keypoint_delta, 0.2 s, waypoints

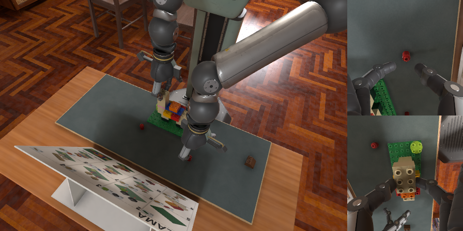R -11 529 489, 0 100 -1, 47 1 88, 25, tips 0 -21 144, 23 88 140, 0 21 146, -23 88 141. L 88 621 313, -1 100 0, -65 -1 -76, 29, tips 0 24 145, 23 -99 132, 0 -22 146, -23 -102 129. Base. Camera 688, 4 80 59, 100 -5 0

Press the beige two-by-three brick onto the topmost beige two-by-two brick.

R500507501507501514493501487t500522490i500500500m500465483r500501500 L500500499496501497502501504t500500500i500496496m500500500r500500500 B500500500
